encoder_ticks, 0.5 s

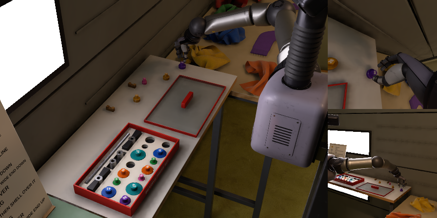R joints 122 67 36 85 68 49 -111, 544 -448 50, 0 0 -100, 77 -64 0, 24, tips 12 21 105, 20 58 106, 5 57 105, -8 34 56. Torso joints 809. Base. Camera -40 882 914, 35 -71 -61, -89 -45 0
3440,2814,2463,3017,2817,2604,789,24,12,21,105,20,58,106,5,57,105,-8,34,56,809,0,0,2048

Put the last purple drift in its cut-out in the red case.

3432,2811,2462,3008,2821,2595,787,24,12,21,105,20,58,106,5,58,105,-8,34,55,809,0,0,2048
